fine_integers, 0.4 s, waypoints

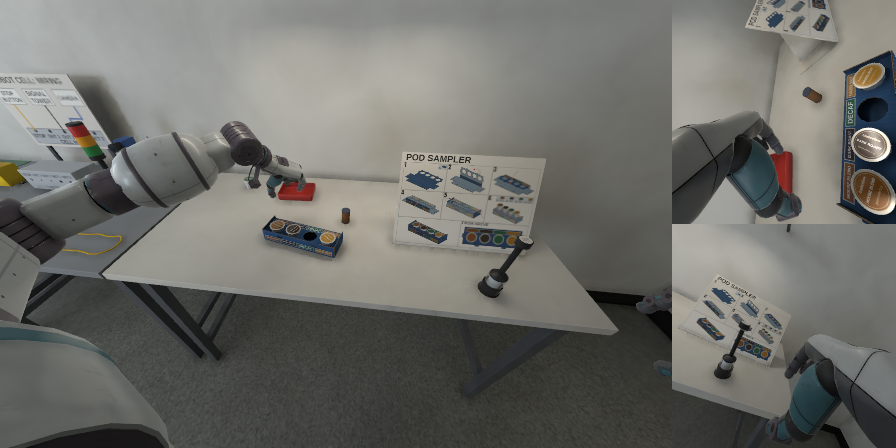R 634 -339 168, 35 17 -92, 91 19 38, 49, tips 22 11 153, 22 105 155, 9 54 93. L 728 532 128, 23 38 -90, -84 54 2, 49, tips 21 -10 153, 22 -106 155, 9 -54 93. Base. Head 30 40. Camera 225 43 545, 66 38 -64, 50 -87 0
63366,-33938,16804,18176,22926,5328,4851,2164,1069,15328,2161,10501,15503,888,5419,9315,72835,53239,12846,-13041,23946,3285,4918,2117,-1037,15345,2159,-10572,15480,869,-5416,9255,0,0,0,5220,6983

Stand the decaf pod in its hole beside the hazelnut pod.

63381,-33967,16760,18181,22926,5310,4903,2159,1083,15330,2164,10523,15503,888,5420,9326,77287,69399,12756,-12280,24219,2804,4929,2114,-997,15347,2169,-10597,15479,870,-5417,9267,-3,3,-2,5218,6984
